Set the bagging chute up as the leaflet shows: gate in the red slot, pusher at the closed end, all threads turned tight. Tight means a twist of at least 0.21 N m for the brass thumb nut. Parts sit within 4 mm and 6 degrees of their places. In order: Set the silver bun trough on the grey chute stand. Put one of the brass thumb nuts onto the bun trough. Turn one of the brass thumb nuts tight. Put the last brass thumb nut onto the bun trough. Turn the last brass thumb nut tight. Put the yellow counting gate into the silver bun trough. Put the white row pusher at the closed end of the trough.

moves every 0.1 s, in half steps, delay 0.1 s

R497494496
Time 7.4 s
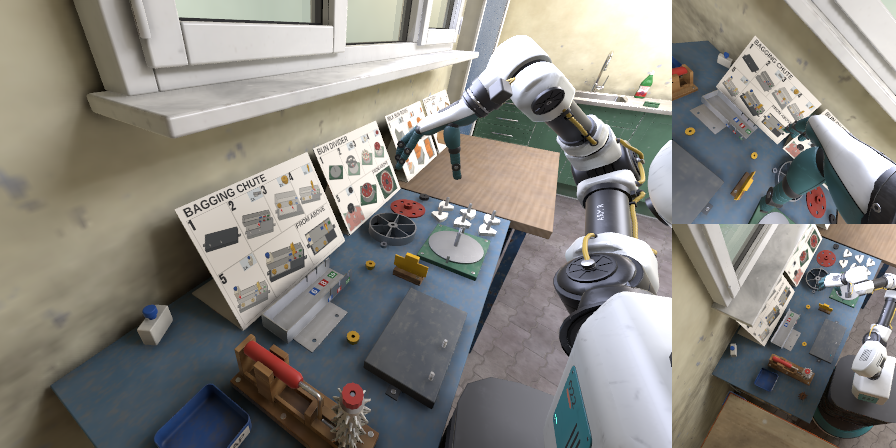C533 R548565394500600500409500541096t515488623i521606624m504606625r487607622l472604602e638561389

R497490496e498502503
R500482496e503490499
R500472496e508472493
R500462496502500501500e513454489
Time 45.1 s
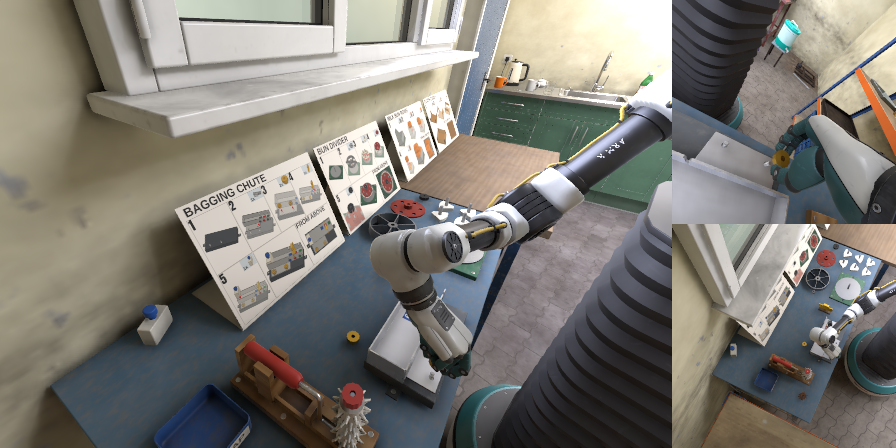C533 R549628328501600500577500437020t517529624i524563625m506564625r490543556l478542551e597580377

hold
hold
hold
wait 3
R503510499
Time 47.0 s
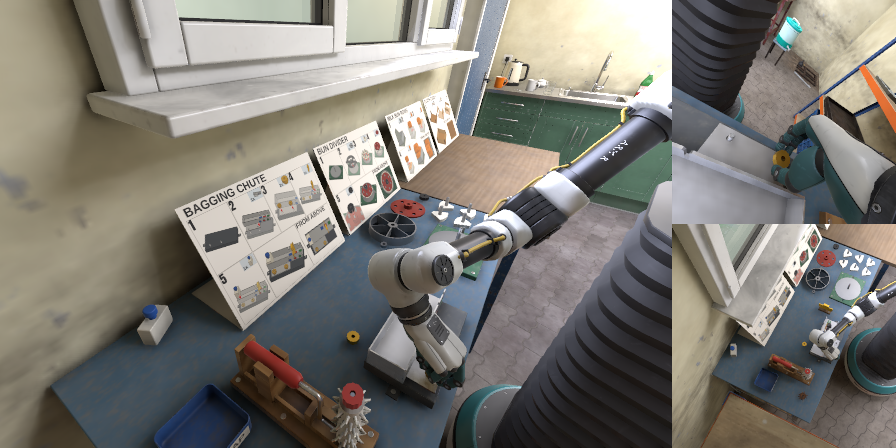C533 R549637328500600500575500434020t516529624i524563625m506565625r490543556l478542551e598581374

R503494502499610502500
R502496501499610502500t500517495
R500496500499606502500t501515496i499493498m500490496
R501496498499604502500t501513496i499494498m500490496
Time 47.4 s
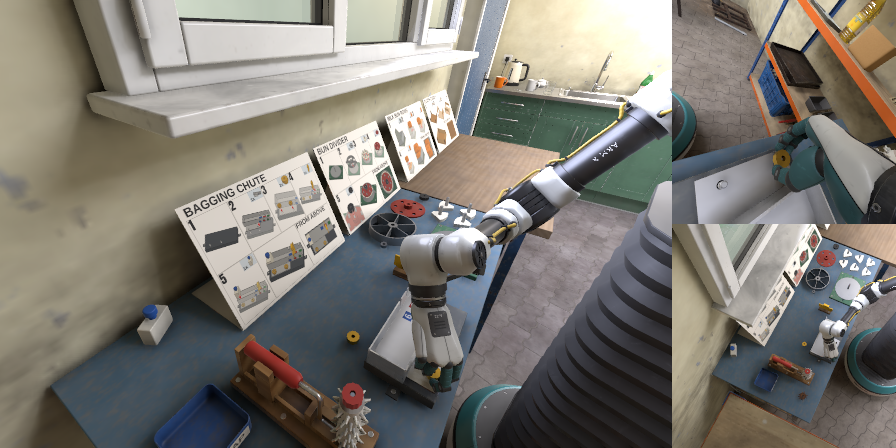C533 R549637328500600501498501400020t515530624i524563626m506566626r490543556l478542551e612587396

R501496498499606502500t501512496
R500496500499606502500m500491496
R500496500501604503500t502513496
R502496501502604501500t502515496i498493498m499490496
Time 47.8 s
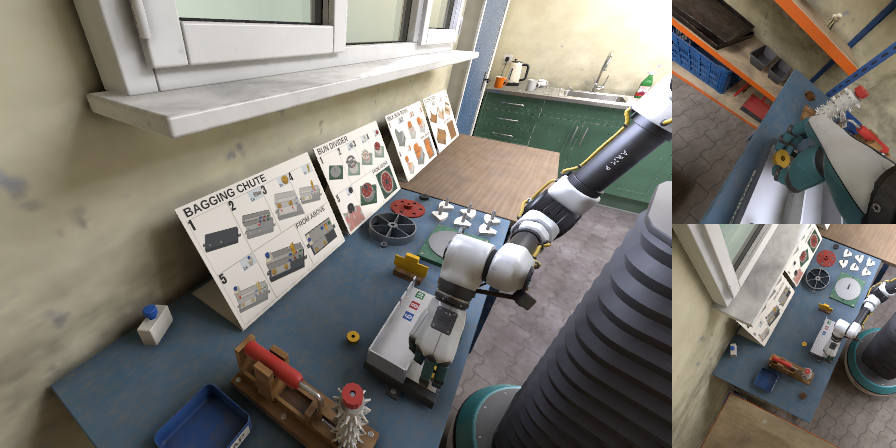C533 R549637327501600500436500423020t515529624i525564625m507565625r490543556l478542551e625592395

R502494501502588501500t502519494i498491497m499488495
R502494501502552501500i498490497
hold
Rt501518494
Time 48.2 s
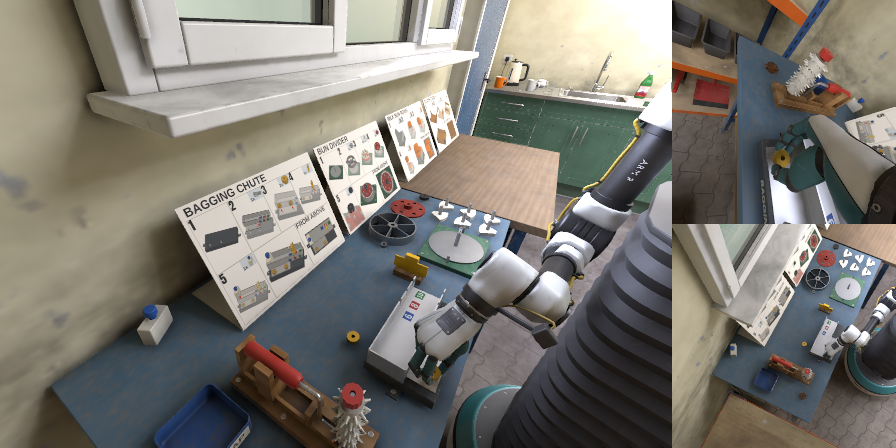C533 R549637327501600500407501463020t516530624i525564625m506565625r490543556l478542551e636596383

R501494503
R501496503502496501500t500511497i499494498m500493497
R503496504502490501500t500502500i500499500m500499500
R503496504502470501500t500498500i500502500m500502500
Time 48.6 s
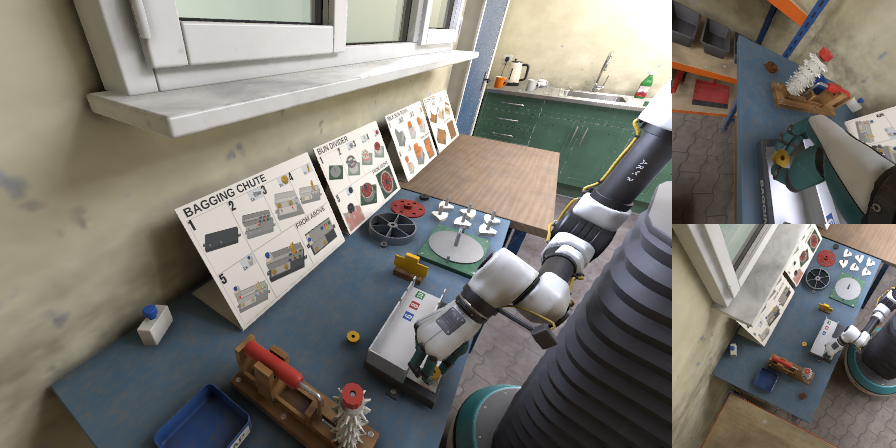C533 R549637327500600500408500462020t517529624i525564625m506565625r490543556l478542551e637596382

R503496504502438501500t499496500i500503500m500504500
R503498504500412500500t499494500i499507500m500506500r500499501l500499501
R502498501500400500500t499494500r500499502
R501496498500398500500m500502500r500498506l500499504
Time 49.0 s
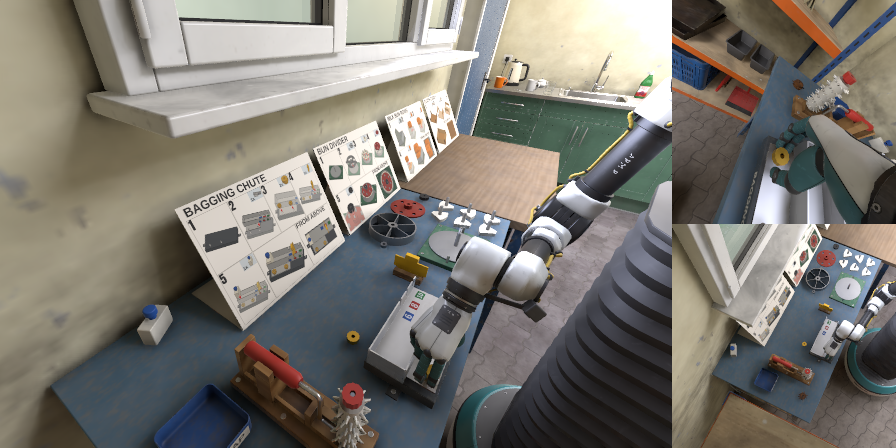C533 R549638328500600501435500424031t516524624i525571626m506571626r490542556l478541551e630594392

R501496498501396498500t499498500r500499504l501499504
R501496498499392497500i499500500l501499506
R501494498498392499500r500498503
R499494497498390499500i500499500r500498504l500499504
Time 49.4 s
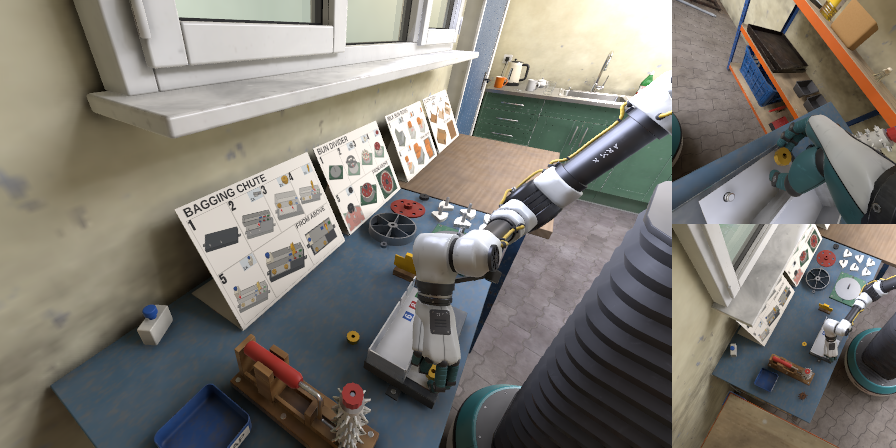C533 R549638329499600502505502400036t515521624i524573626m506572626r490541561l479539557e613587396

R501494498498388499500l500500502
R501494498499388497500r500500502
R501492498499424497500r500501501
R499492497498466499500r500501501
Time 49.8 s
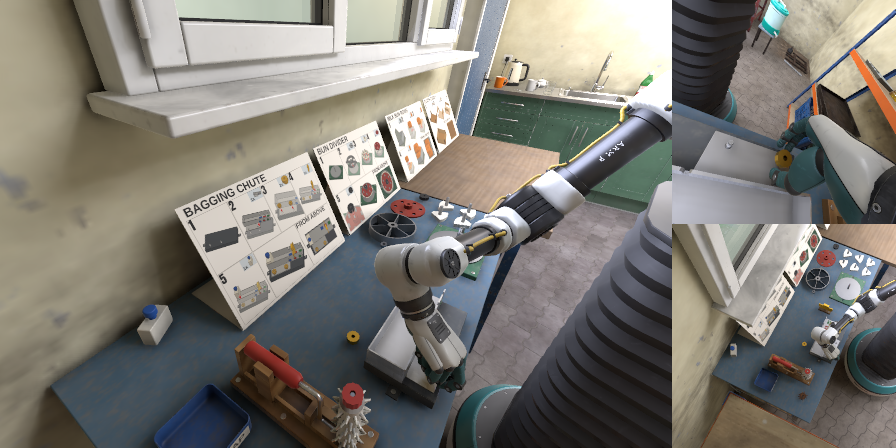C533 R549637328499600500575501434033t516524624i524572626m506572626r490539565l478539560e599581376

Rt498497501
hold
R502496501t498502501i500495500m500496500
R500496500500502500500t500506500i500493500m500494500
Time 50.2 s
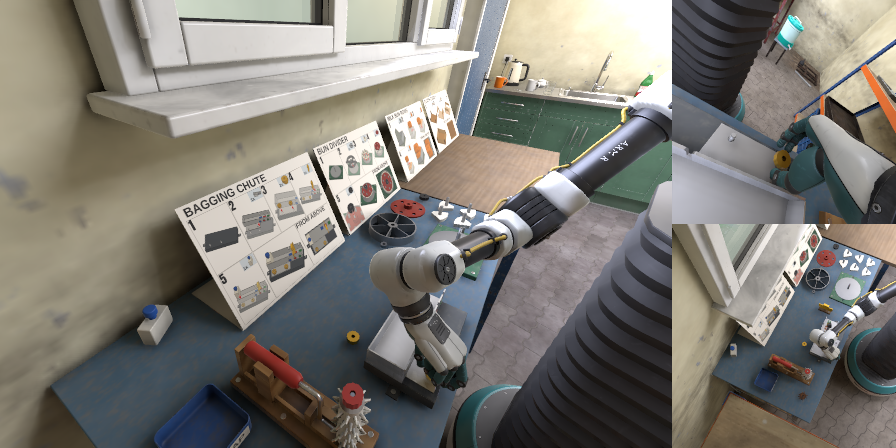C533 R549637328499600500578501437033t515524625i524572626m506572626r490540566l478539560e598581375

R500496500498506499500t500507500i500493500
R501496498498502499500t500504499i500498499m500498499
R501496498500496500500t501511497i499495498m500495498r500500499l500500499
R501496498500498500500t502517494i498491497m500491496r500500497l501500497
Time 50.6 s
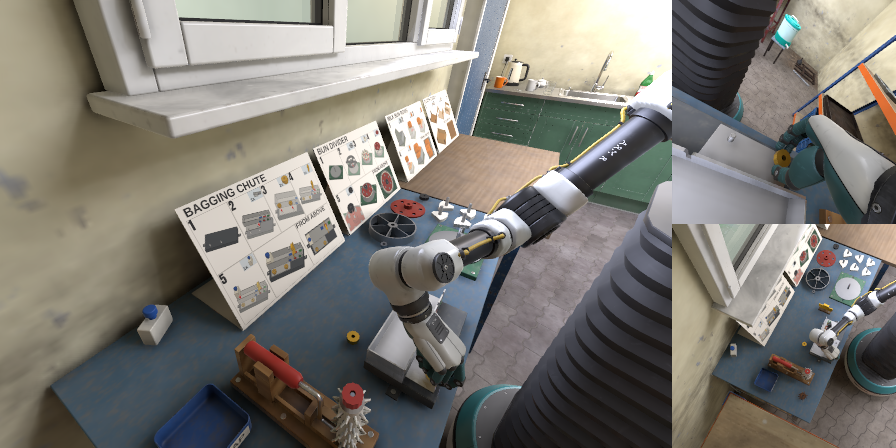C533 R548637328500600500577500436023t515529625i524566625m506568626r490540566l478539560e598581375

R501494498500506500500t502523491i498488496m500488495
R503494499500542500500t502525490i498486496m499486495r500500497l501501497
R503494499501582503500t502526489i498486495m499485494r500500497
R502494501499606502500t502527489i497485495m499484494r500500497l500500498
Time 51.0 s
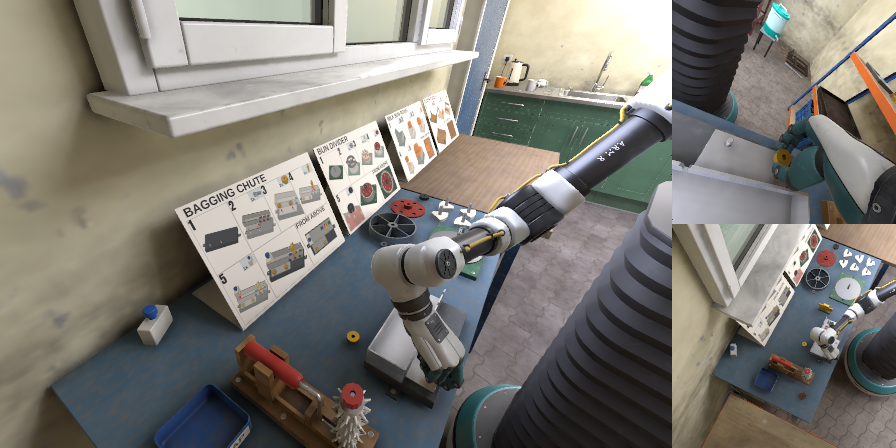C533 R548638328500600501563500422018t516532624i524564625m506568625r490540562l479540556e599582378

R502494501499608502500t501525490i497486495m500485494r500500497l500500498
R500494500499608502500t501523491i498487496l500500498
R500496500499606502500t501522492m500486495r500501497l500501498
R500496500499604502500t501520492i498488496m499487495l500501498
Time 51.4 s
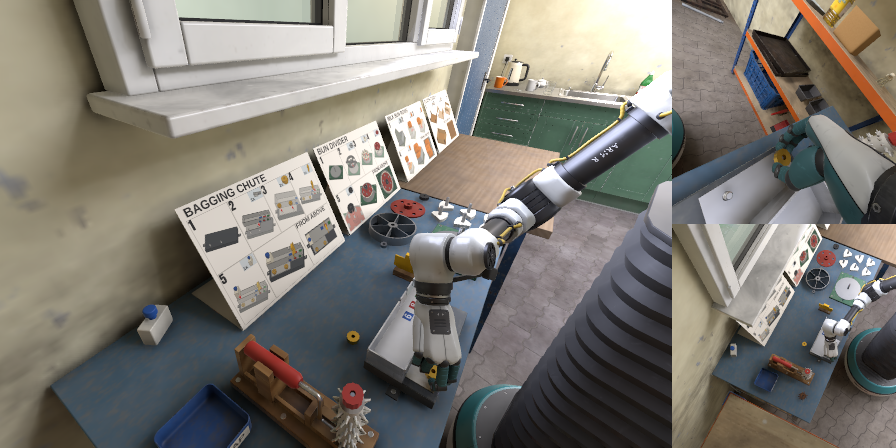C533 R549637328500600501490501400018t516533624i524564625m507568625r491540559l479540553e612586396

R500494500501602503500t500519493l500501498
R499494502501602503500t500517494i498490497m499488496r499501499
R497496501502602501500l500501499
R499496502502594501500t499517494r499502499
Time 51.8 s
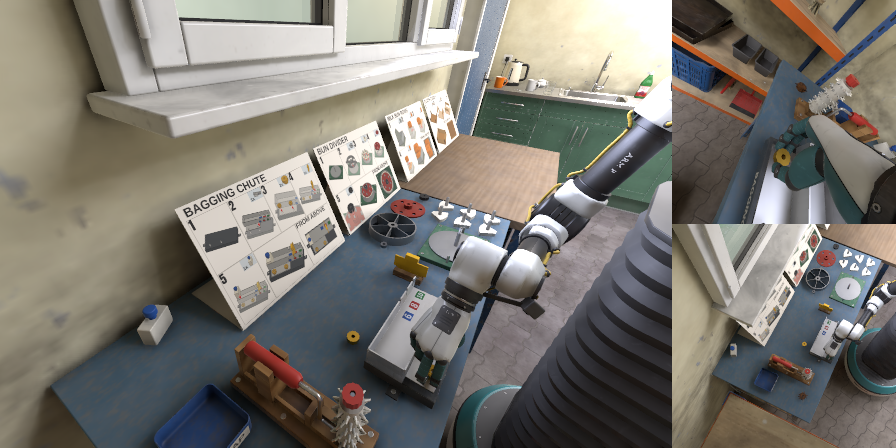C533 R549637328501600499426500433019t517532624i525565625m506567625r490541557l478541551e629593393

R499494502503558502500m500490496
R500494504503522502500
Rt498517494
hold
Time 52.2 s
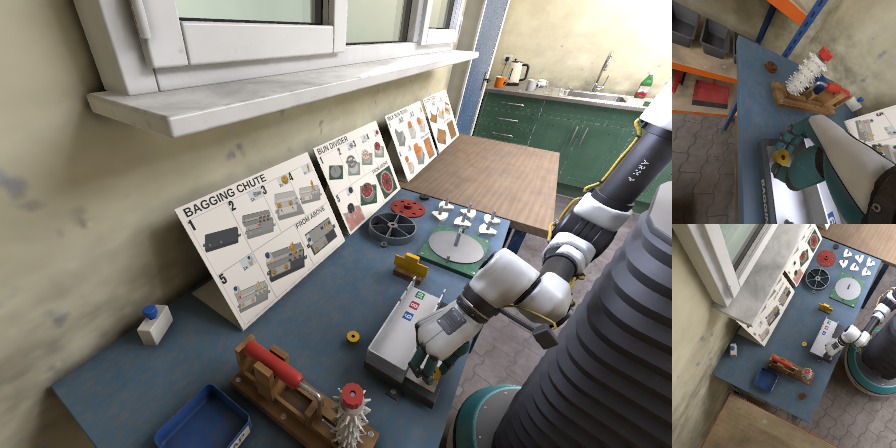C533 R549637327501600499407500464019t517532624i525565625m506567625r490543556l478542551e637596383

R500494504502498501500t498512496i498493498m500493497
R498494503502490501500t499503499i499498499m500498499
R498496503502476501500t500499500i500501500m500501500
R498496503502444501500t500497500i500503500m500504500
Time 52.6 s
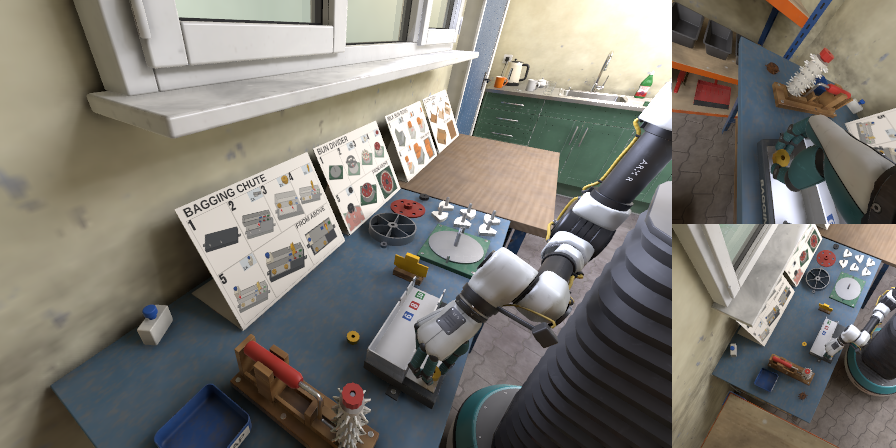C533 R549637327500600499409500459021t518530624i525565625m506567625r490543556l478542551e637596383

R501496503503414499500t499495500i500505500m500506500
R502496501502402501500t497493500i500507500r500498503l500500503
R503498499500398500500i499505500m500501500r500498506l501498505
R503498499501394498500t498497500i499501500r500499504l501497506
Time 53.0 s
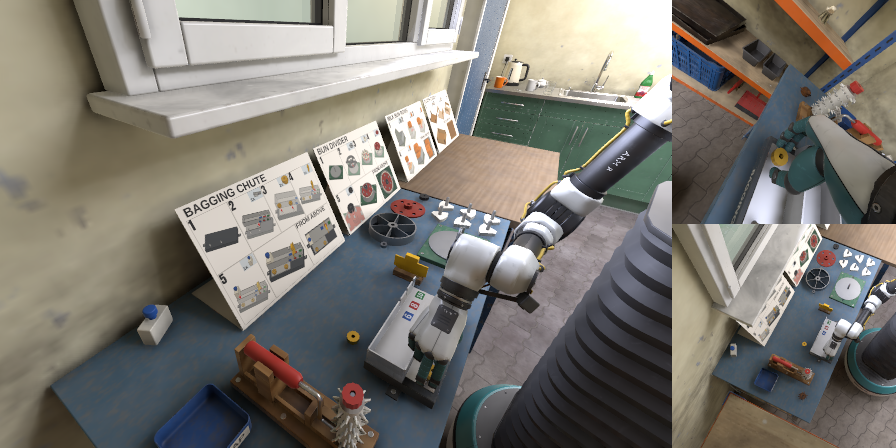C533 R549637328499600501455501411035t516523624i524573625m506572625r490541559l478541554e622591397

R501496498499394497500r500500502l500499503
R501496498498392499500r500500502l500500502
R501496498498388499500l500500502
R501496498499388497500r500500502
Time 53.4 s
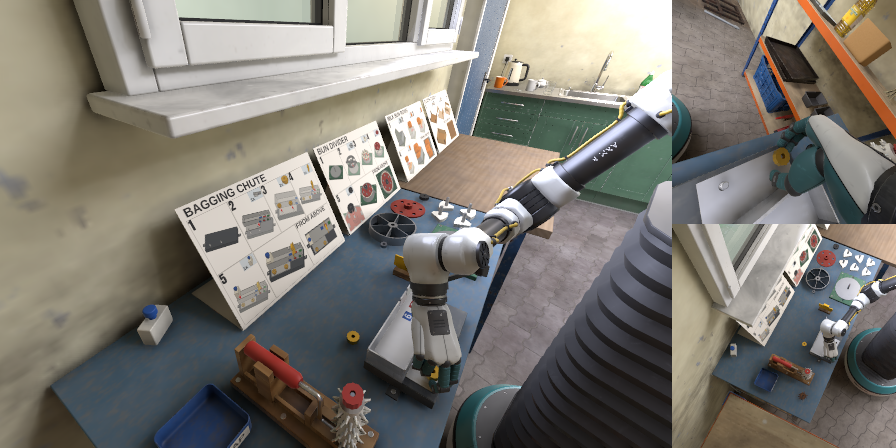C533 R548638329498600501530502405035t515522624i524572625m506572625r490541563l478540558e606585391

R502494497499386497500r500500502
R502494497499414497500r500500502l501500501
R501494498499456497500r500500502
Rt498497500l501499501
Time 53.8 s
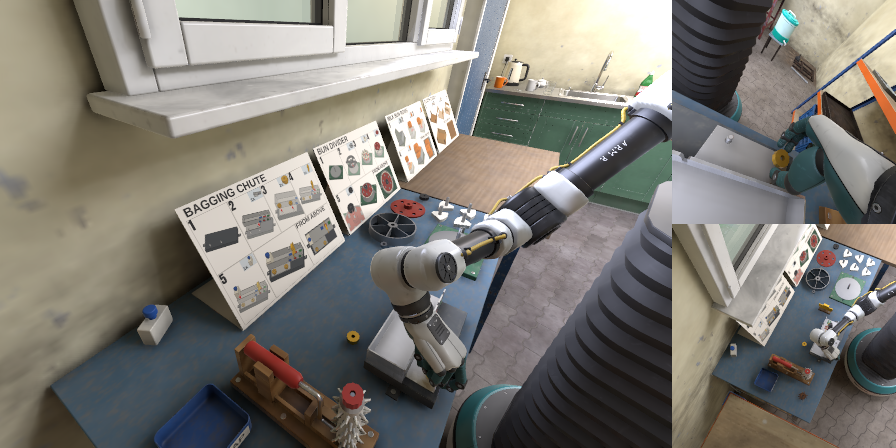C533 R548637328499600500576501435032t516524624i524572625m506572625r490541565l479540559e599581376

Rt498496500
Rt498498500i500499500m500499500
R502496501498502499500t499503500i500495500m500495500
R502496501498506499500
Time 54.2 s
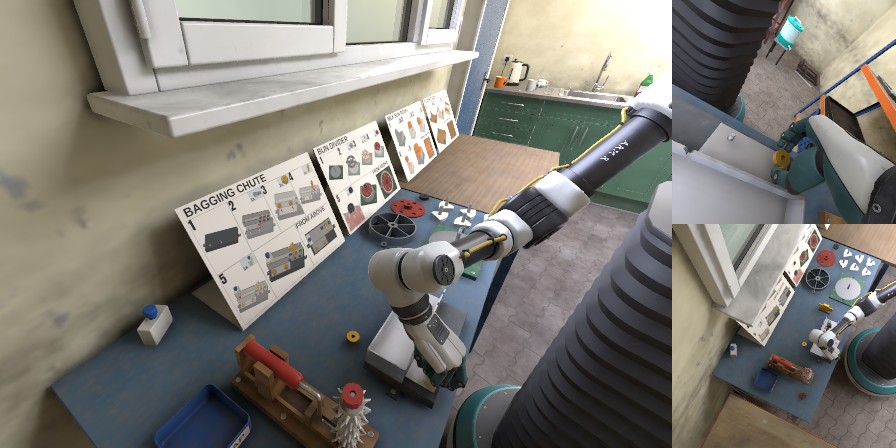C533 R548637328500600500577501437030t515526624i524571625m506571625r490541566l479539560e598581374

R503498499500502500500i500495500m500495500
R504498500500496500500t500503500i500495500m500501500
Ri500501500m500501500
R502496501500502500500t501508498i499496499m500494498l500500499
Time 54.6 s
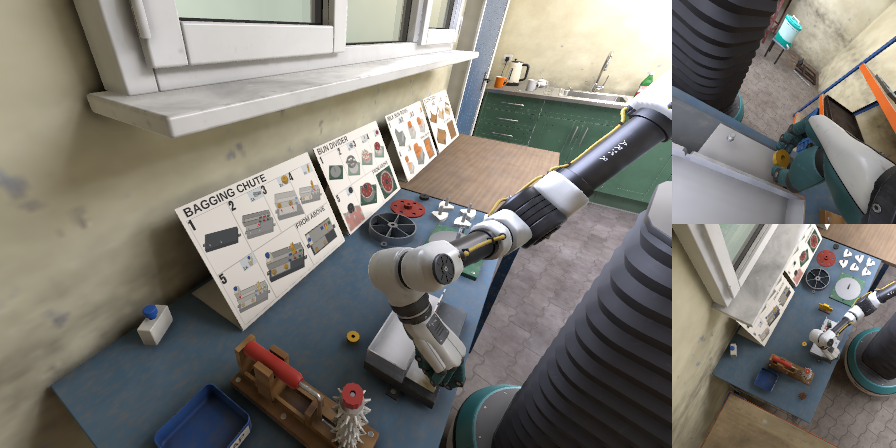C533 R548637328500600500577500436024t515528624i524566626m506568625r490541566l479539560e598581374

R503496499500534500500t503522492i498488496m499486495r500500497l500500498
R503498499499576502500t503527489i498484495m499484494l501500497
R503496502499602502500t503528489i498484495m499485494r500500497
R503496502499608502500t502529487i497483494m500483493r500500497l501501497
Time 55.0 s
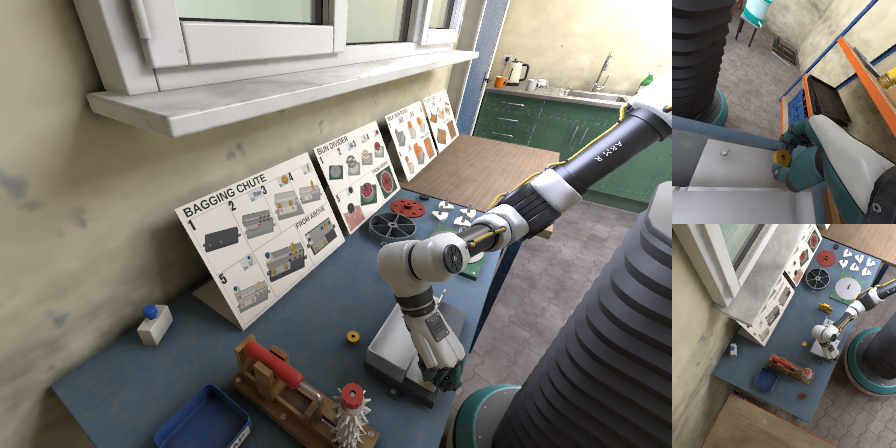C533 R548638328500600500550501413019t516532623i524565625m506567625r490540563l479539557e601583383

R503496499500606500500t503533484i497482493m500481491
R501496498500602500500t503530486i497483494m499482492r500500497l500500498
R500496500499602502500t502526489i498485495m499483493r500501497l500500498
R500496500501602503500t502524490i498486495m499485494l500500498
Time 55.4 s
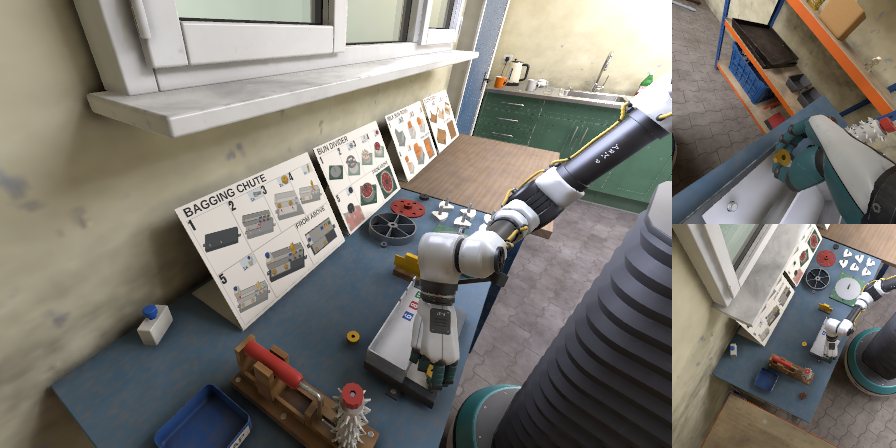C533 R549637328501600500476501403018t516532623i524565625m506567625r490540560l479539555e615587398

R500496500501602503500t500520492i498488496m500487495r500501497l500501498
R500496500502604501500l500501498
R500496500502598501500t498512496i498492498m500491497r500501498
R499496502503566502500t498513496l500501499
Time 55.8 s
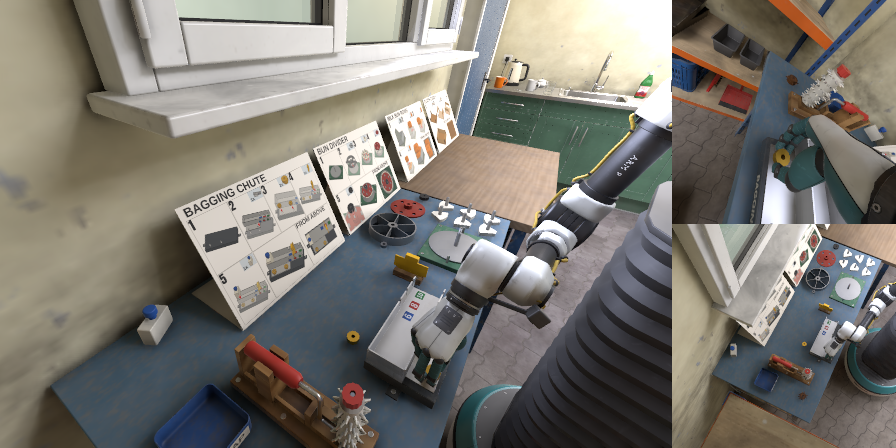C533 R549637328501600499416501445019t516532623i524565625m506567625r490541557l478540552e632595390

R501496503t499517494i498490497m500489496r500502499
Rt500521492i498488496m499488495
R500496504502500501500t500522492l500501500
Rt500523491i497487496m499487495
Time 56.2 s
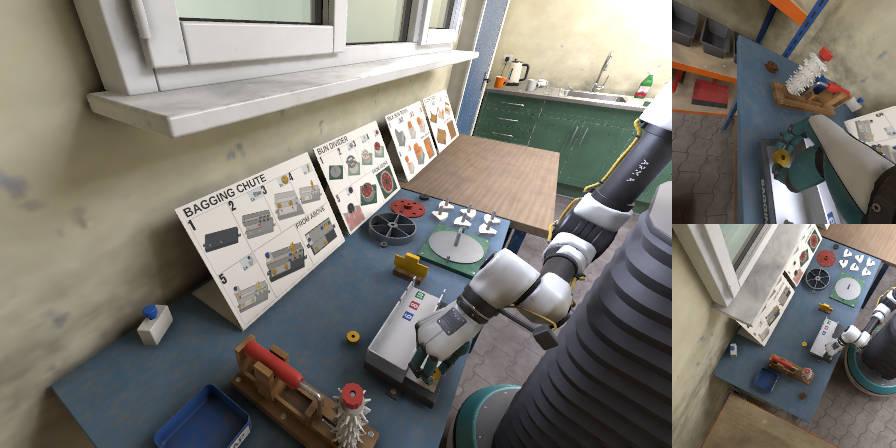C533 R549638327500600500407500463019t516531623i524565625m506567625r490543556l478541551e637596382

Rt500520493i498490497m500489496
R500496504502492501500t500508498i499496499m500496499
R498496503502480501500t500499500i500501500m500501500l500499500
R498496503500452500500t499497500i500503500m500503500
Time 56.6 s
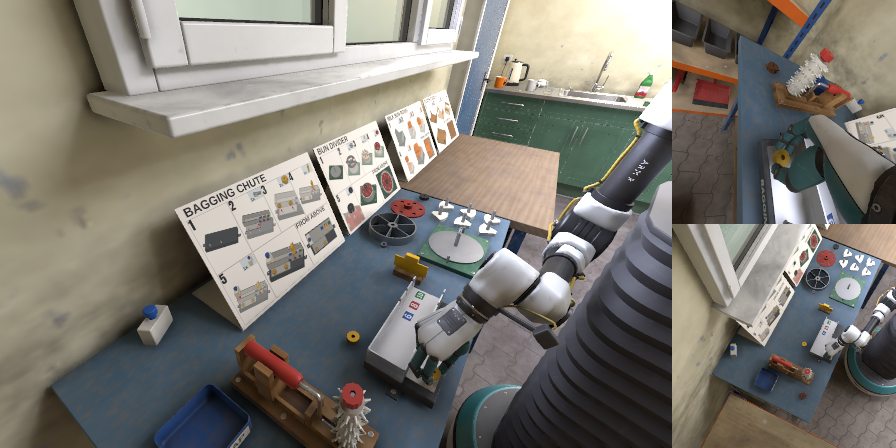C533 R549637327500600500408500460021t517530624i524565625m506567625r490543556l478542551e637596383

R500496504501420498500t499496500i500505500m500505500
R501496503500402500500t498494500i500505500m500505500r500499502l501499503
R501498498500398500500i499504500m500502500r500498506
R502498497500396500500r500498504l501498504
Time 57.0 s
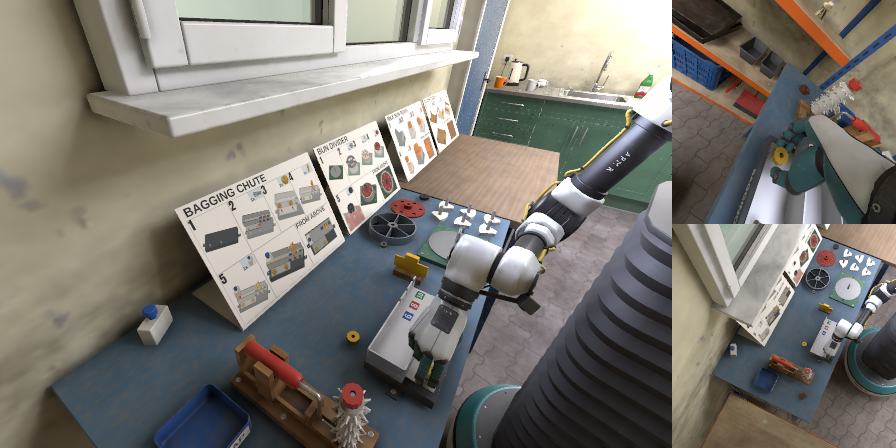C533 R549638329500600501444501417032t516525624i524571625m506572625r490543557l478541553e627593394

R502496497498396499500i499500500r500498506l501499505
R502494497498392499500t500499501i500499500r500499505
R501494498498390499500r500499504l500500503
R499494497498388499500l500500502
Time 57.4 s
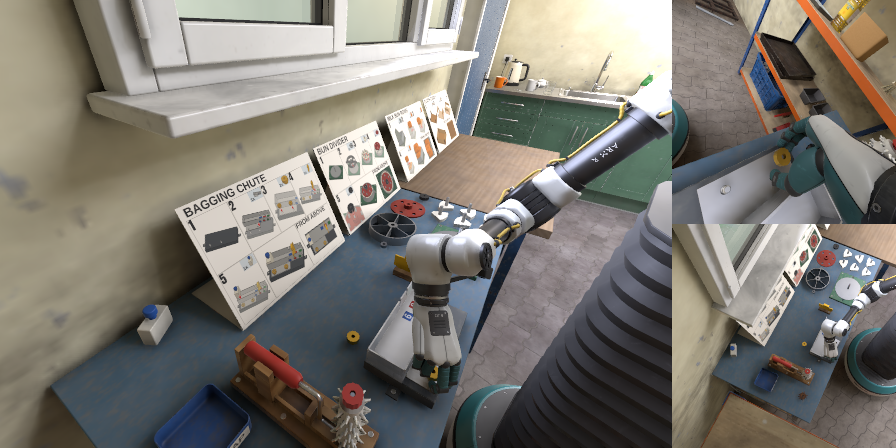C533 R549638328499600502517502401035t515522624i524572625m506572625r490540564l479539558e611586395

R501494498499388497500r500500501
R502492497497408496500
R502492497499450497500t498498500
Rt498497500
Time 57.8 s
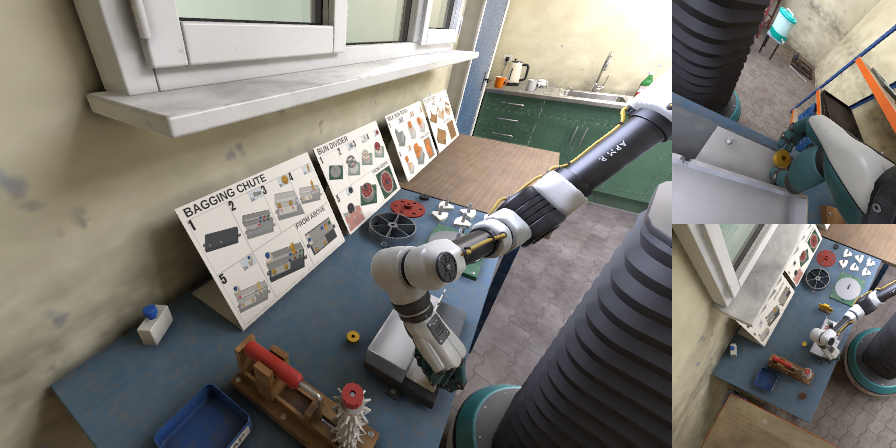C533 R548638328500600500577501436033t516524625i524572625m506572625r490540566l479539560e598581375

R502494501498496499500
Rt498496500
hold
R500496500500502500500t500504500i500495500m500495500
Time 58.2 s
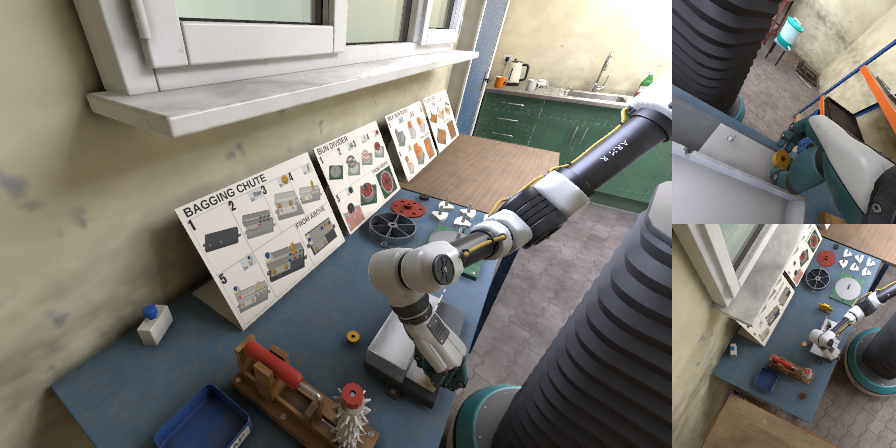C533 R549637328500600500578500437032t515524624i524572625m506572625r490540566l479539560e598581374

R500496500500504500500t500505500
R500498500500504500500i500495500m500495500
R503498499500498500500t500502500m500499500
Rt501509497i499495498m500495498r500500499l500500499
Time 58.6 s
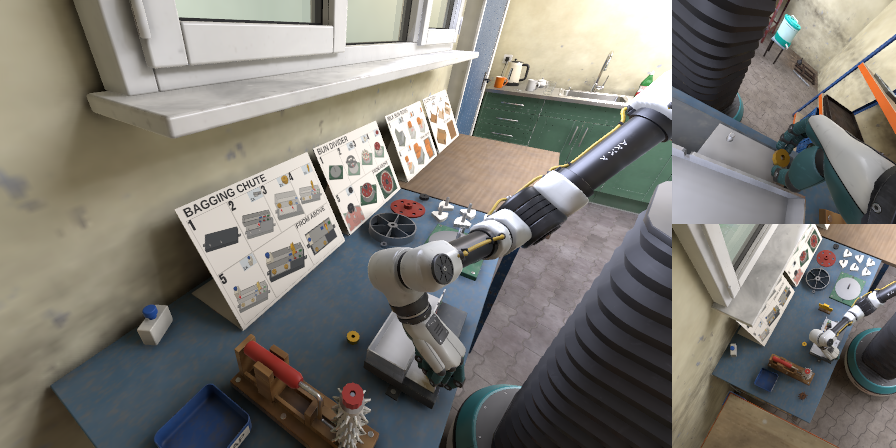C533 R548637328500600500576500435024t515528624i524567626m506568626r490540566l479539560e598581375

R502496501500502500500t503525491i498487496m500487495r500500497l500500497
R502496501499526502500t504533485i498483494m499483492l501500497
R502496501501568503500t502526490i498487496m499486495r500500497
R503496499501598503500t502528488i498485495m499484494r500500497l501501498
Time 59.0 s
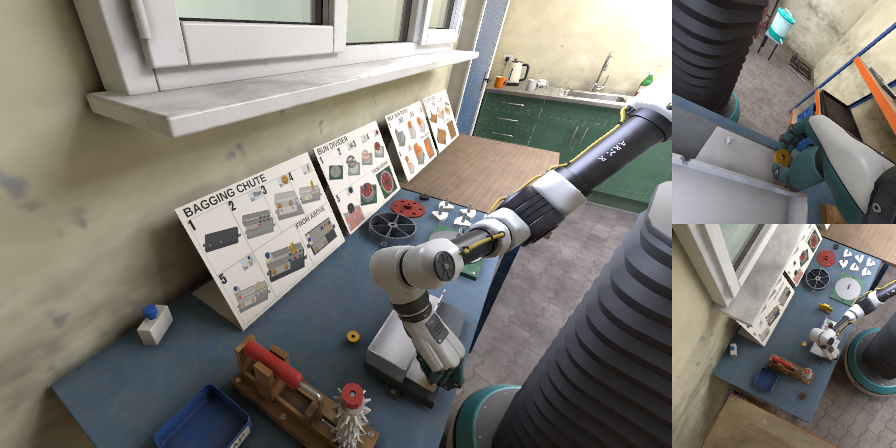C533 R548638328500600500568500426019t516532623i524565625m506567625r490540563l479539557e599581377

R503496499499608502500t502530486i497484494m500483492l500500498
R503496499497608501500t502531485r500500497l500500498
R503496499497604501500t502529487i497485495m500484493l500500498
R501496498500604500500t502528488r500501497l500501498
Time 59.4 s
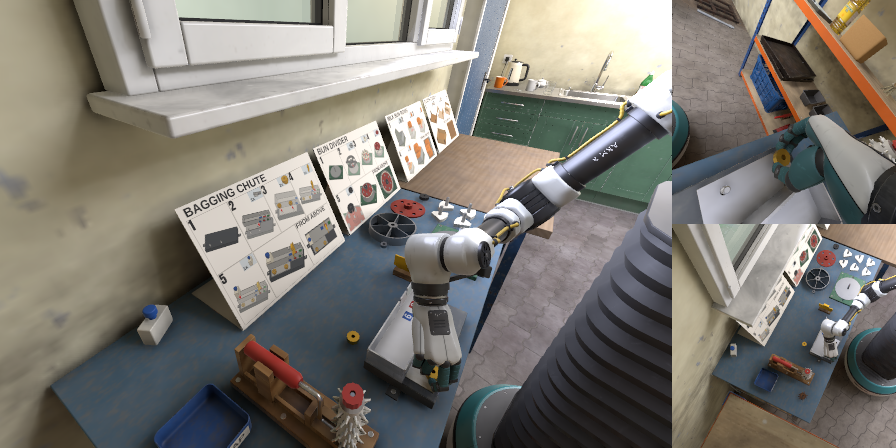C533 R549638328500600500498500400018t516532623i524565625m506567625r491540560l479540554e610586395

R500496500502602501500t502526489i498486496l500501498
R500496500501602503500t501520493i498489497m499488496l500501498
R500496500501604503500t499514495i498492497m499490496r499501498
R500496500502600501500t499513496i498492498m499491497l500501499
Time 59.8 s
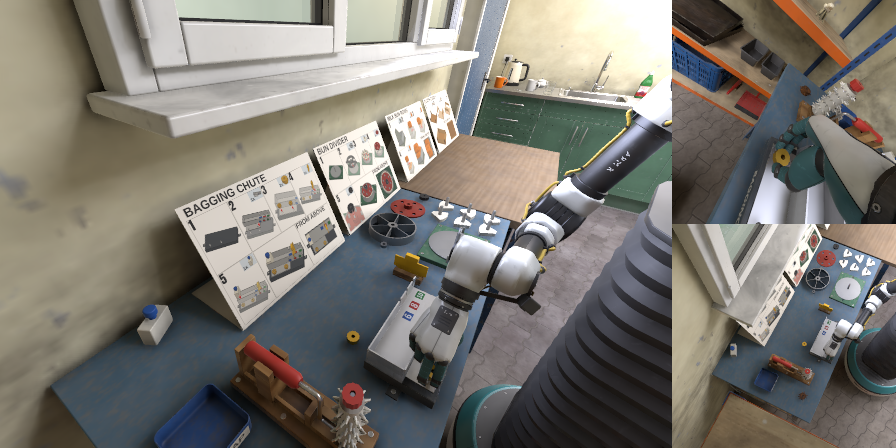C533 R549638328501600500430500429019t516532623i524565625m506567625r491541557l479541552e627593394

R499496502502570501500r499501499
R499496502503534502500t499517494i498490497m500490496r500502500
Rt500519493m500490496
R501496503502500501500t500522492i498489496m500489495
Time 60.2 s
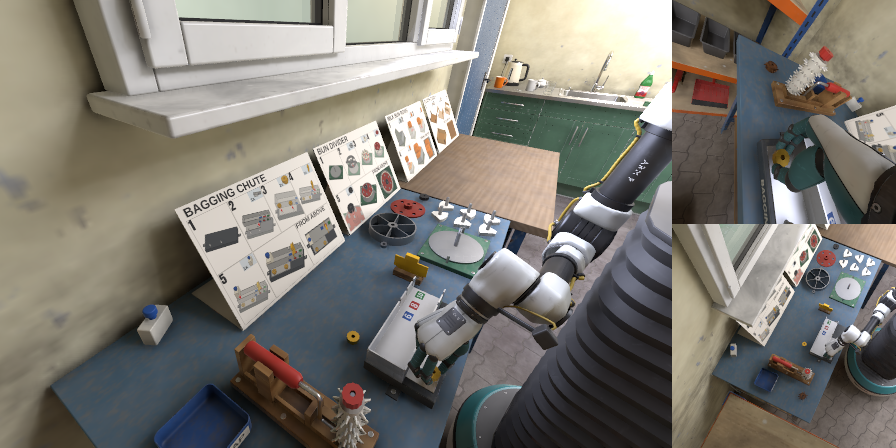C533 R549638327501600500407501464020t516531624i524565625m506566625r490543556l478542551e637596382

hold
R500496504502494501500t500510497i499495499m500495498
R498496503502484501500t500499500i500501500m500501500
R498496503502456501500t500497500i500503500m500503500
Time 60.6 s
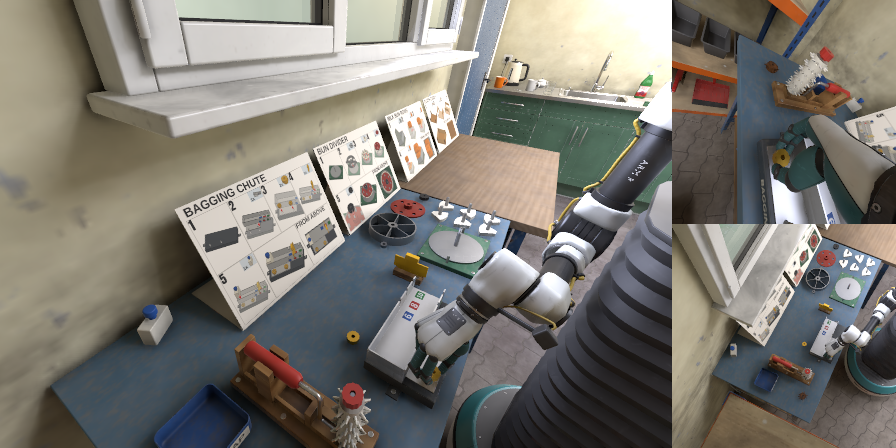C533 R549638327500600500408500461021t517530624i524566625m507567625r490543556l478542551e637596382

R499496502500424500500t499496500i500504500m500505500
R499496502500404500500t498494500i500505500m500505500r500499502l500499501
R500496500500400500500m500502500r500497504l501498505
R501496498500398500500r500499503l500499504
